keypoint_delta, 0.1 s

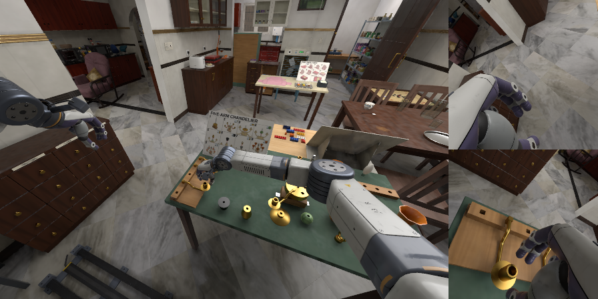R -87 581 464, -2 100 0, -80 -1 60, 42, tips 15 18 124, 24 76 125, 6 76 125, -10 40 66, -21 39 60. L -423 298 402, -1 100 9, 18 9 -98, 34, tips 15 -22 124, 24 -71 125, 7 -71 126, -10 -40 66, -21 -39 59. Base. Head 0 40. Camera 1476, 0 64 77, 100 0 0

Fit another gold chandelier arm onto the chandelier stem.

R492504504502501501493499504t500500500r500501499l500500500 L502499499499500506501501497t500500500i500500500m500500500r500500500l500500500 B500500500
